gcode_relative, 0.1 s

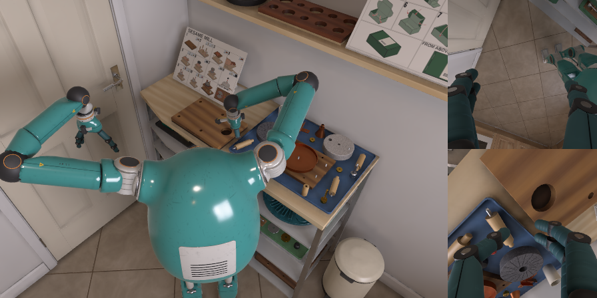R 428 -185 82, 29 -13 -95, 95 9 28, 37, tips 0 -28 146, 12 27 146, -12 26 146. L 251 378 239, 0 -1 -100, -35 -94 1, 126, tips 0 75 145, 12 -74 147, -12 -74 147. Base. Camera -726 14 1198, 68 -8 -73, -12 -99 0

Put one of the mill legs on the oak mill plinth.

T1 G91 G1 X-9.3 Y-5.2 Z-3.9 A-0.2 B0.1 C4.4 S37.0
